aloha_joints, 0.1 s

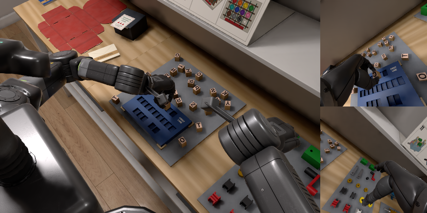R joints 132 58 -111 128 -103 74 -109, 434 -211 1032, 0 0 -100, 100 0 0, 96, tips 15 -12 123, 21 106 124, 4 106 125, -13 107 122, -28 104 102. L joints 58 42 -62 128 32 -100 75, 437 153 869, 0 0 -100, -99 -14 0, 8, tips 15 -31 124, 16 -64 125, 6 -45 63, -10 -41 56, -22 -42 51. Torso joints 249. Base. Camera 115 -338 1612, 32 52 -79, 77 -63 -11
[1.011, 0.740, -1.079, 2.238, 0.561, -1.747, 1.315, 0.08, 0.015, -0.031, 0.124, 0.016, -0.064, 0.125, 0.006, -0.045, 0.063, -0.010, -0.041, 0.056, -0.022, -0.042, 0.051, 2.295, 1.021, -1.938, 2.233, -1.802, 1.286, -1.896, 1.00, 0.015, -0.012, 0.123, 0.021, 0.106, 0.124, 0.004, 0.106, 0.125, -0.013, 0.107, 0.122, -0.028, 0.104, 0.102, 0.249, 0.000, 0.000, 0.000]

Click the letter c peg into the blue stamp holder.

[1.010, 0.640, -1.131, 2.270, 0.527, -1.789, 1.310, 0.00, 0.016, -0.039, 0.121, 0.016, -0.058, 0.123, 0.006, -0.044, 0.063, -0.010, -0.042, 0.056, -0.021, -0.041, 0.052, 2.295, 1.021, -1.938, 2.233, -1.802, 1.285, -1.896, 1.00, 0.015, -0.012, 0.123, 0.021, 0.106, 0.124, 0.004, 0.106, 0.125, -0.013, 0.107, 0.122, -0.028, 0.104, 0.102, 0.249, 0.000, 0.000, 0.000]
